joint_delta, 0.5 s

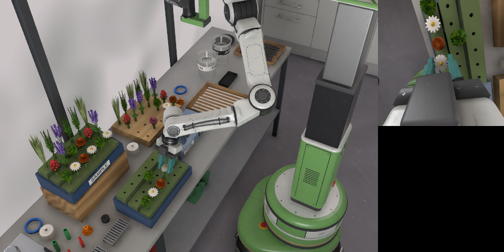R joints -137 61 101 96 -44 -71 -52, 401 490 921, 3 34 -94, 100 -8 0, 34. Torso joints 591. Base. Camera -285 1319 2192, 40 -59 -70, -85 -52 -5

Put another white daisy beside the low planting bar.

R496490509493510510501498 B500500500
